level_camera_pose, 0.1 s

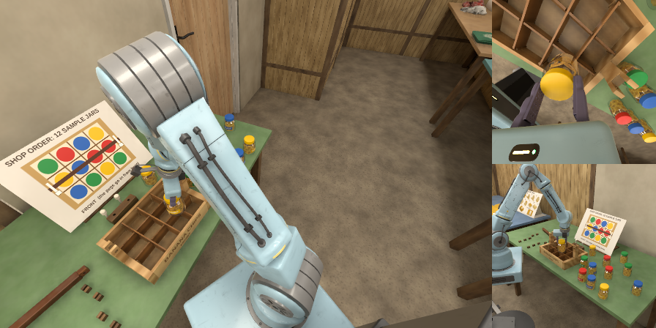R -245 583 409, -20 98 -7, -35 0 94, 46. Base. Camera 752, 0 75 67, 100 0 0
R439646352480598493465500594046 B500500500

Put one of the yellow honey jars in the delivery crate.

R428645343480598491457500590036
